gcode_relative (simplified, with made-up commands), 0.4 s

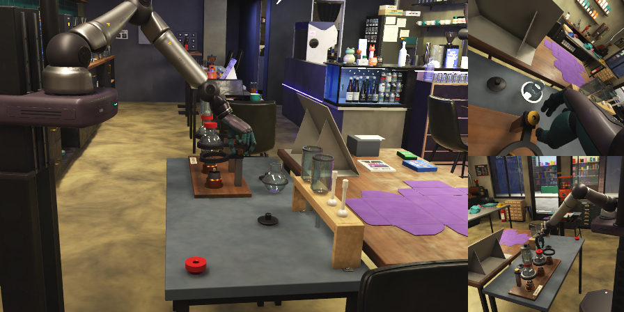R 524 309 152, 0 1 -100, 100 -10 0, 31, tips 15 23 125, 23 70 125, 6 68 125, -10 40 66, -21 40 59. Base. Camera 598 -1229 544, -6 96 -26, 100 7 3

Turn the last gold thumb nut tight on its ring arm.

G91 G1 X-6.9 Y45.4 Z-0.2 A0.0 B0.0 C0.0 S31.9
M100 (thumb) 1.5 0.5 -0.3
M100 (index) 0.0 1.0 -0.1
M100 (middle) -0.1 1.3 -0.4
